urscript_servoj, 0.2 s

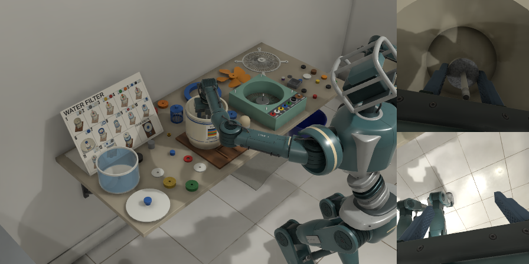R joints 111 87 -94 118 -81 105 -147, 339 -398 927, 0 0 -100, 0 -100 0, 110. L joints 88 38 -85 62 87 -82 -2, 623 289 845, 17 -8 -98, -43 -90 0, 53. Torso joints 269. Base. Camera -846 1352 2297, 63 -44 -64, -57 -82 0
servoj([1.9383, 1.5180, -1.6361, 2.0646, -1.4067, 1.8249, -2.5743]) # right
rq_move(0) # right
servoj([1.5395, 0.6699, -1.4912, 1.0826, 1.5236, -1.4298, -0.0298]) # left
rq_move(131) # left
set_torso([0.269])
set_base([0.000, 0.000, 0.0000])

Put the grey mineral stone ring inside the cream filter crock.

servoj([1.5243, 0.6711, -1.4909, 1.0870, 1.5162, -1.4165, -0.0271]) # left
rq_move(143) # left
